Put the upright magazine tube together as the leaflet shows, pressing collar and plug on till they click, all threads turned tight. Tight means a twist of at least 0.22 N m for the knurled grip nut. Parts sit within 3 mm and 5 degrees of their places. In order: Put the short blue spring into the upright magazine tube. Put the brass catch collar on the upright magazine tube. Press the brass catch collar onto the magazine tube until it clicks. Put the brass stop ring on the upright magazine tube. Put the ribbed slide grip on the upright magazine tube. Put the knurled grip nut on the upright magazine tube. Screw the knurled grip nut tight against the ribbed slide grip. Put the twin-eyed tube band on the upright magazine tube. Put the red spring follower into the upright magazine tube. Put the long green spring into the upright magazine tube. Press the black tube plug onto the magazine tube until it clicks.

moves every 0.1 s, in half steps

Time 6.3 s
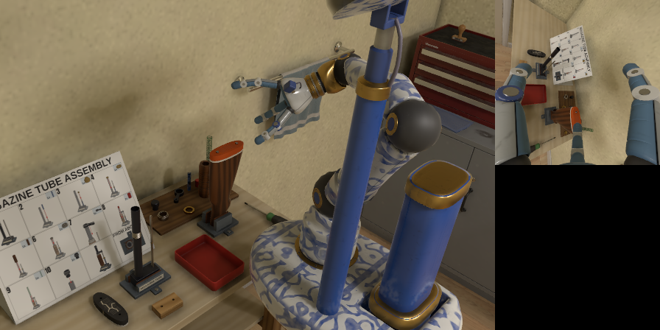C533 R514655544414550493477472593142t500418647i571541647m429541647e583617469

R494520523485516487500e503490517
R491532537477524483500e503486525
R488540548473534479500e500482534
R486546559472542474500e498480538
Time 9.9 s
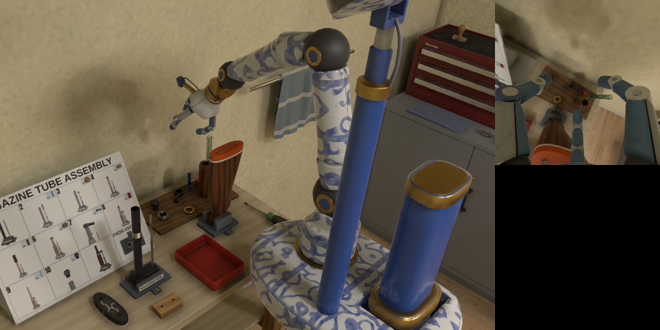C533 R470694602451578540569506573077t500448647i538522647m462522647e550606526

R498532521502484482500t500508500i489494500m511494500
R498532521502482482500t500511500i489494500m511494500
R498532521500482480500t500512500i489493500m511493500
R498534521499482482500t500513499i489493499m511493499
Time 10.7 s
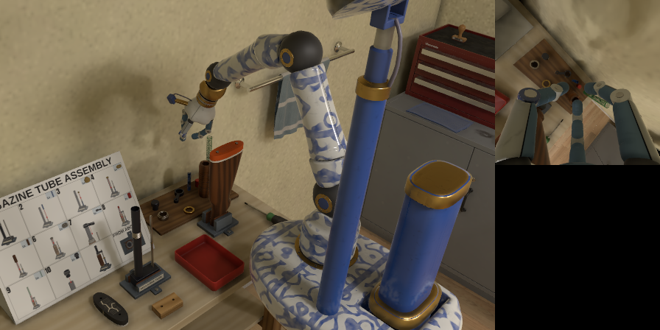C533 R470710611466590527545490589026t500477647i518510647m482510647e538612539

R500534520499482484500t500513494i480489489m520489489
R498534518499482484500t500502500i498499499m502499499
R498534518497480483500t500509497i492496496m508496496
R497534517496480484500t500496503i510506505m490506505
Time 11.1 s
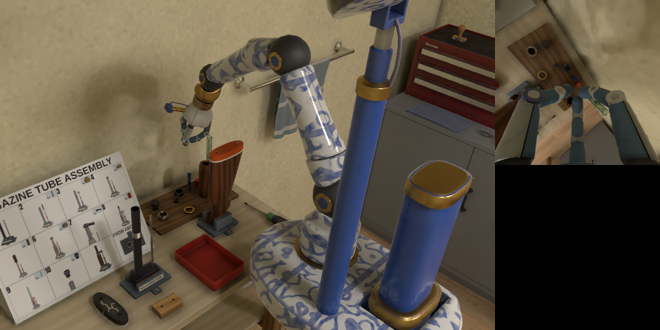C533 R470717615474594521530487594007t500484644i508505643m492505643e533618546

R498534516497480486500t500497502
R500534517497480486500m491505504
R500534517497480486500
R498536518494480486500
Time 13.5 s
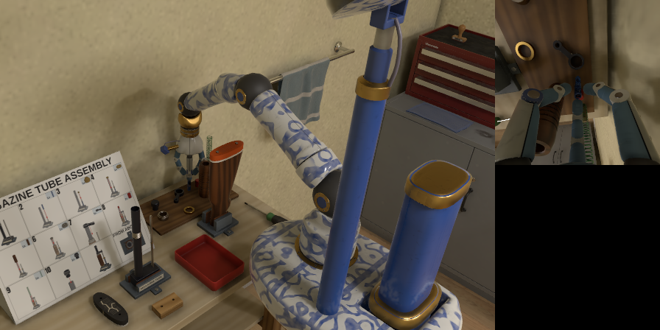C533 R470755625500600500491500600023t500480647i517510646m483510647e515652570

R500502500
Rt500503500i498499500m502498500
Rt500505500i496498500m504497500
Rm505497500
Rt500505500i496497500m505498500
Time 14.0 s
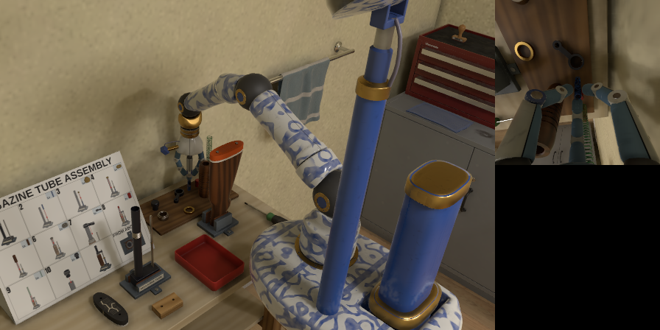C533 R470755625500600500491500600016t500484647i514508647m486508647e515652570

Rt500503499i496497498m505498498
Rt500513493i483490490m517490489
Rt500503499i496498498m504498498
Rt500508496i490494494m510494494
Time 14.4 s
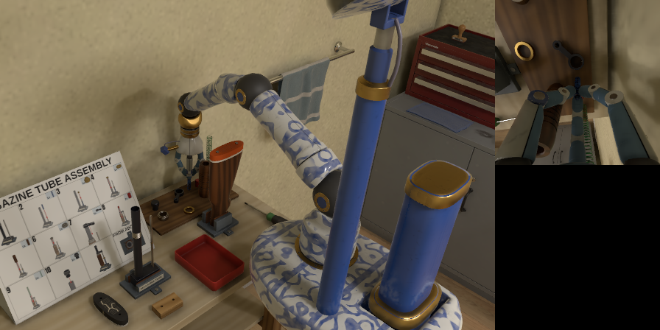C533 R470755625500600500491500600007t500488645i510505645m490506645e515652570

Rt500516492i481489488m519489488
Rt500520488i476487482m524486482
Rt500519489i477487483m523487483
Rt500517490i478488485m521487485
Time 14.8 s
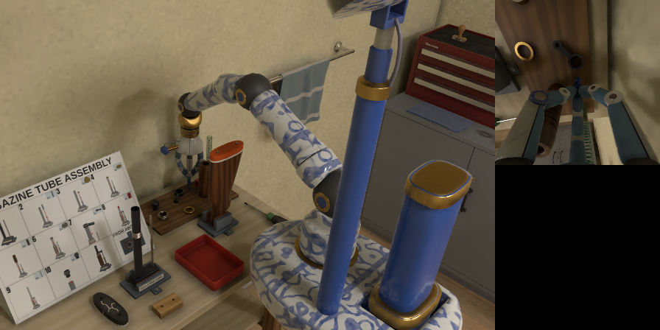C533 R470755625500600500491500600005t500489645i510505645m491505645e515652570

Rt500516491i479489486m520488486
Ri480489486
Rt500515491i481489487m519489487
R500496500t500514492i482490488m518489488
R500476500
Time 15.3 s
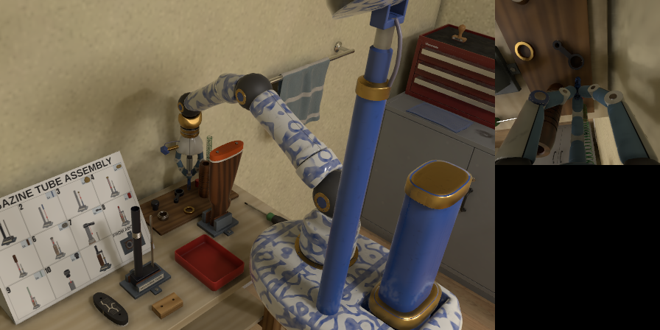C533 R470754625500600500491500600006t500489645i510505645m491505645e515652570

R500454500
R501436499500498500500
R501428499500496500500
R500420497499484499500
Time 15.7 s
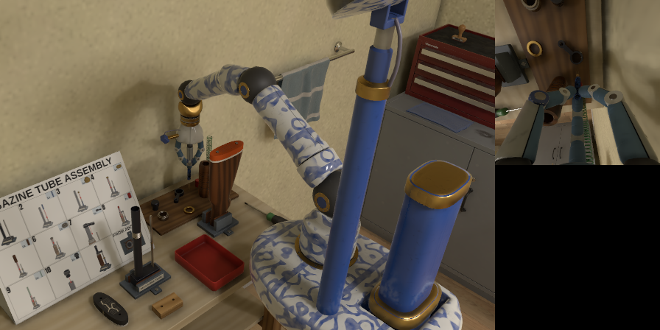C533 R470742625500600500490500599006t500489645i510505645m491505645e517646568

R499414496499472499500
R497408491500466500500
R497404486500464500500i483490489m517490489
R496404482500462500500
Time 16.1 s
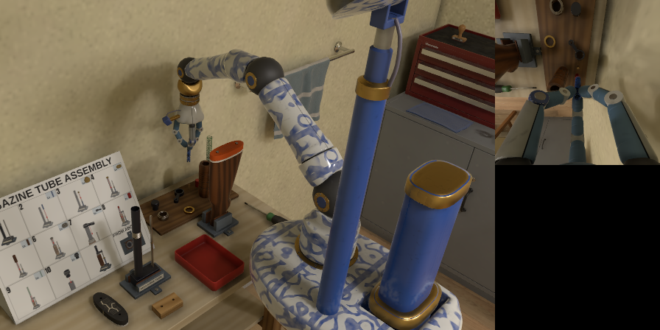C533 R470723623500600500467500594006t500489645i510505645m491505645e521638564

R494406477499462499500
R493406473499462499500
R492406469500462500500i483491489
R492410463500462500500
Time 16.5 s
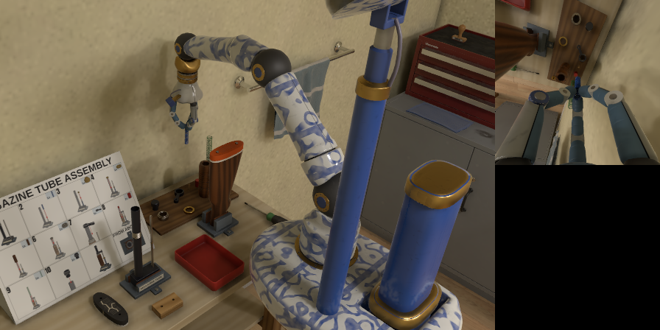C533 R468703618500600500442500582006t500489645i510505645m491505645e525631559

R492412460499462499500
R490414456499462499500
R488416450500462500500
R489420443500462500500
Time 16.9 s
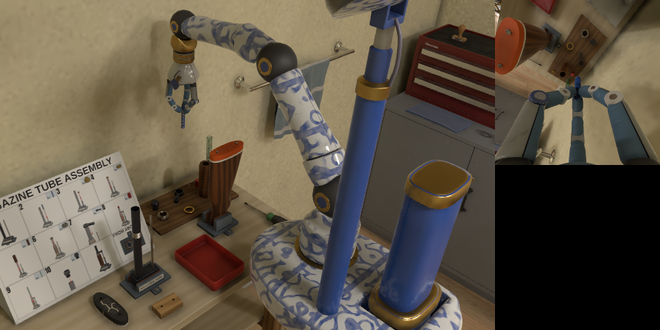C533 R467687610500600500424500565006t500489645i510505645m491505645e527625554

R488424439499462499500
R486430435499462499500
R486436429499462499500
R485442422499462499500
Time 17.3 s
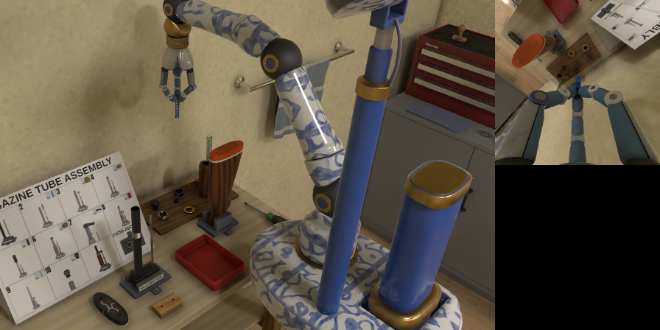C533 R464670595500600500408500538006t500489645i510505645m491505645e529620547

R486450418499464501500
R485462414499464501500
R485472408500462500500
R485486405499462499500
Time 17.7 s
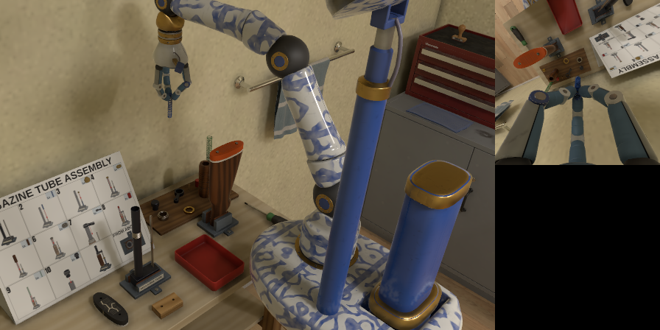C533 R461661576499600500401499512006t500489645i510505645m491505645e531615539

R484500404499462499500
R485514405499462499500
R488526408500462500500
R489538412499462501500
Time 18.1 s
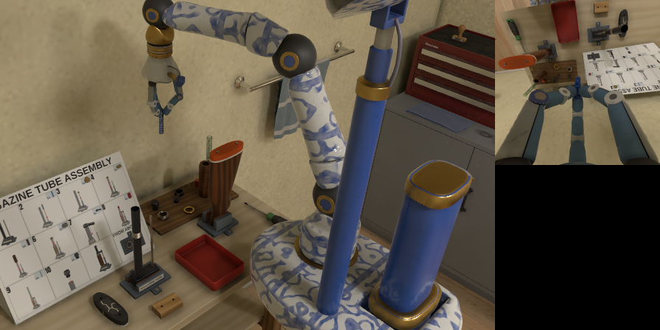C533 R458664556500600501401500484006t500489645i510505645m491505645e534611531

R491548417499462501500
R492558421499462501500
R493564425499462499500
R495568432499462499500
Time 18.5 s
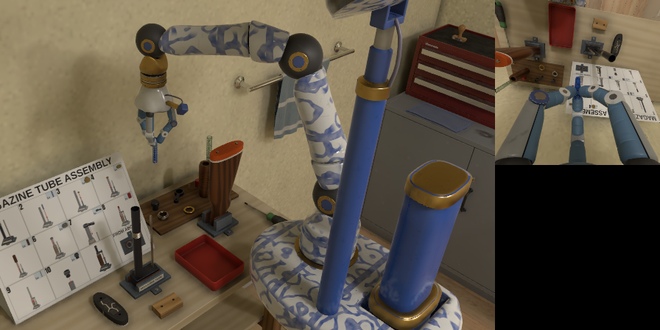C533 R456676539500600500410500457006t500489645i510505645m491505645e536610527

R493572439499462501500
R496572445499464501500
R499568453500468500500
R499558467500474500500
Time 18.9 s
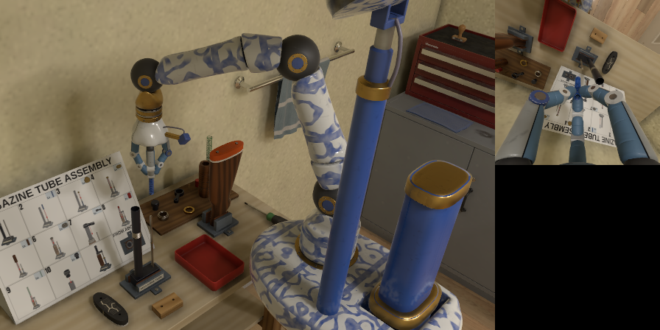C533 R455691528500600500424500435006t500489645i510505645m491505645e534610526

R499542479499482501500
R500522492499490501500
hold
R500500500
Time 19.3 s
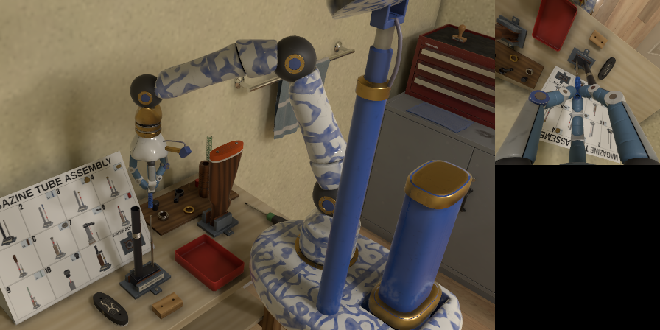C533 R455697525500600500430500428006t500489645i510505645m491505645e533611526

hold
R500500500
R500504500
R501508501501500499500
R501508501
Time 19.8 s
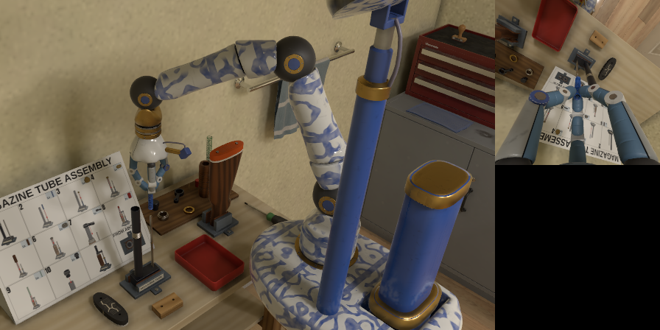C533 R455698525500600500430500428006t500489645i510505645m491505645e532611526

R500508500
R500510500
R500510500
R501510501501500499500
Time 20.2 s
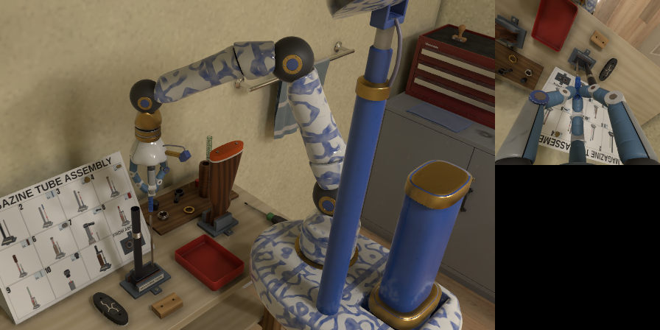C533 R455700525500600500430500428006t500489645i510505645m491505645e532611526

R501510501
R500510500e496504507
R500510500e497504508
R500510500
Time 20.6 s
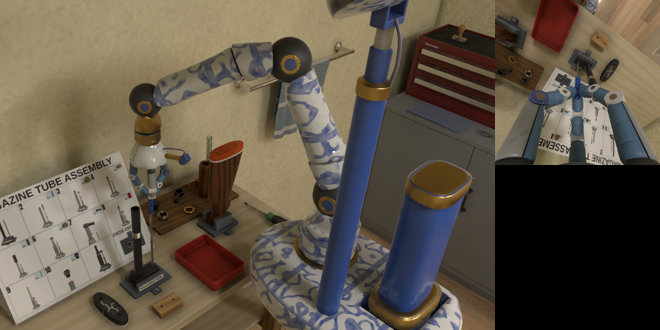C533 R455702525501600501430501428006t500489645i510505645m491505645e531612527

R500508500
R500508500
R499506501
R497506500
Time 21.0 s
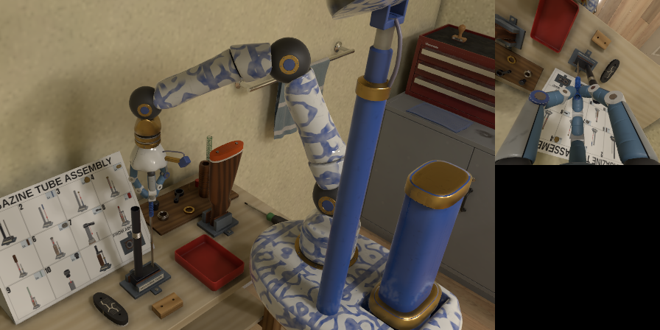C533 R455704525501600501430501428006t500489645i510505645m491505645e530613528

R497506500
R500506500
R500506500
R501508499
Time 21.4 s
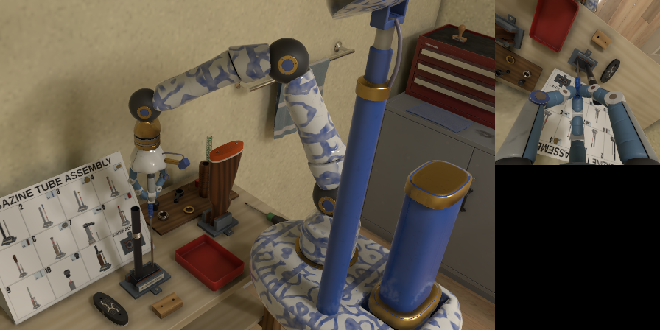C533 R454705525501600501430501428006t500489645i510505645m491505645e529613528

R500508500
R501504501
hold
hold
R500500500
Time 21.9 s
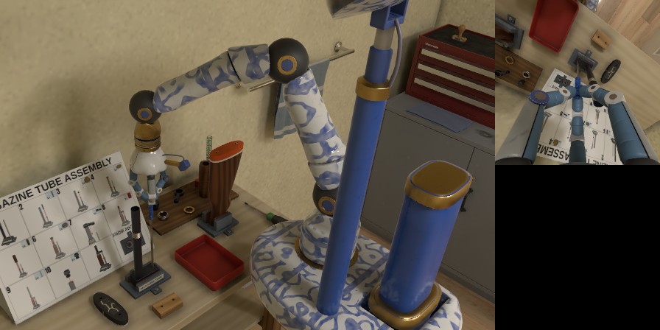C533 R455706525501600501430501428006t500489645i510505645m491505645e529613528

R500504500t500512493i485491490m515491490
R501520499t500510495i488493493m512492493
R501536499t500509496i490494494m510493494
R503540500499500504500t500508496i491495495m509494495
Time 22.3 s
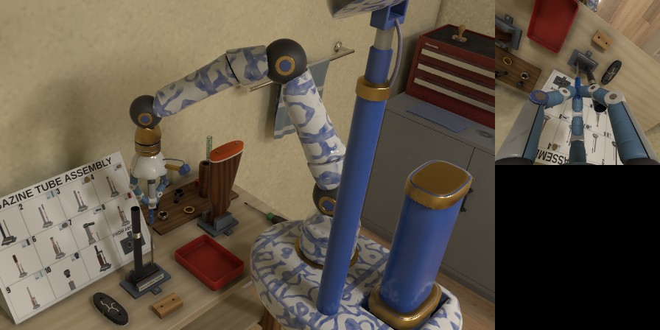C533 R455709525501600501430501428006t500489645i510505645m491505645e528614529

R503538503493500510500t500507496i492495495m508495495
R506538503484500515500i493496496m508496496
R504542504477500520500t500506497m507496496
R504544504476500524500
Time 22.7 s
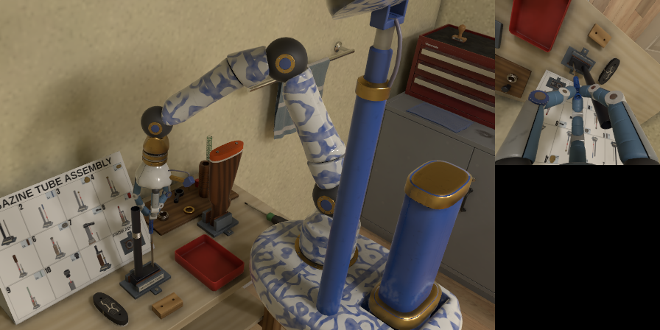C533 R455718525493600493431491429007t500489645i510506645m490506646e529614533

R506546506474500525500t500505498i494496497
R507546504473500527500m507495496
R506548506473500527500
R506548506473500527500t500504498
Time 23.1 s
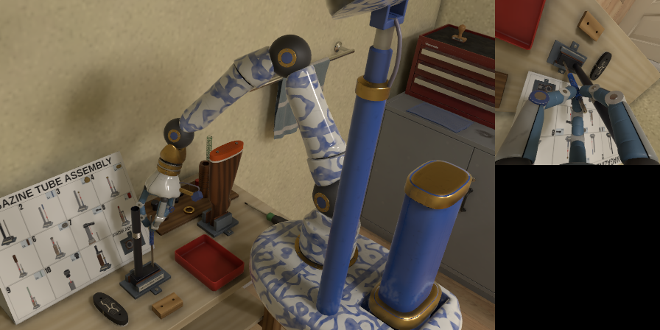C533 R455729526474593473435462434007t500489645i511507646m489507646e533617544

R506546506473500524500
R506542506474500522500i493494496
R506538503479500521500t500503499
R504540501486500514500
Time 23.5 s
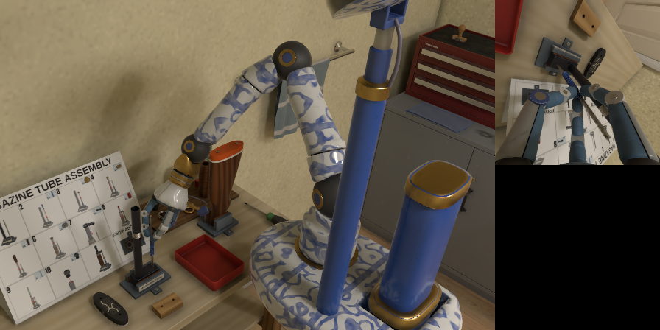C533 R456738526459581458443442442008t500490644i511506646m488507647e537629566

R503544500493500507500
R501540499t500501500i492497496m509495495
R501530501
R500522500
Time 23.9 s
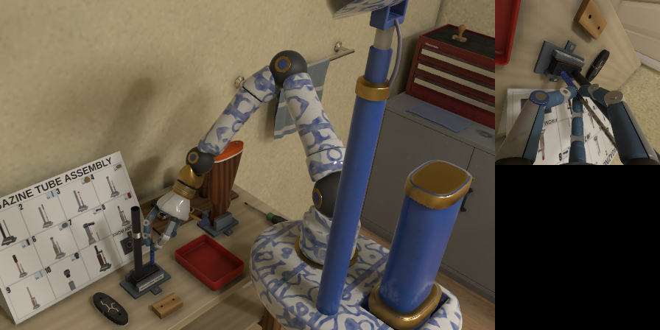C533 R456745526457579456445438444008t500490645i511506646m488507647e535637573

R500518500i494498497m508497496
R500510500t500501500i498499499m503499499
Rt500499500i501500500m499500500
Rt500498500i501500500m499500500
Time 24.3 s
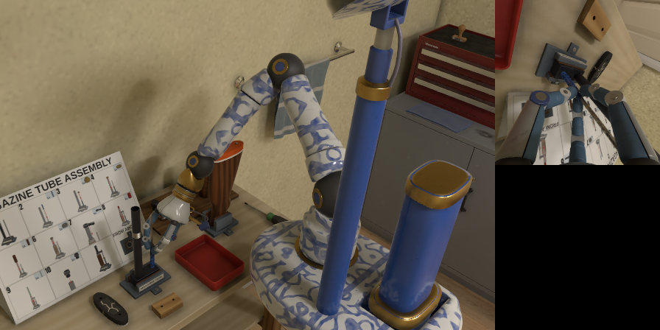C533 R456748526457579456445438444008t500491645i511506646m488508647e534639574

R500502500t500497500i502501499m498500499
Rt500497500m498501499
Rt500493501i505503500m495503500
Rt500491501i506504501m494503500
